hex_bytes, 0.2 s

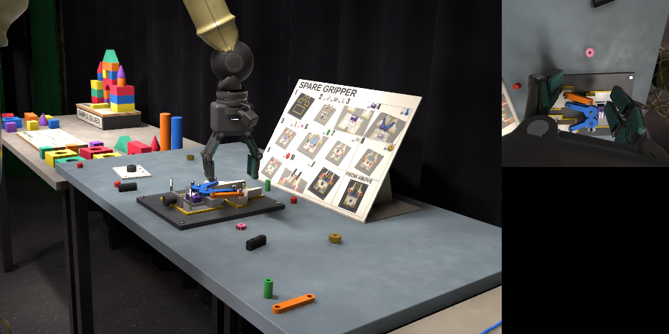R -34 303 1135, 1 100 0, -96 1 -27, 81. Base. Camera 408, 1 25 97, 100 -2 0

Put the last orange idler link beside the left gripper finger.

A878087B880C80178A3FF800800800
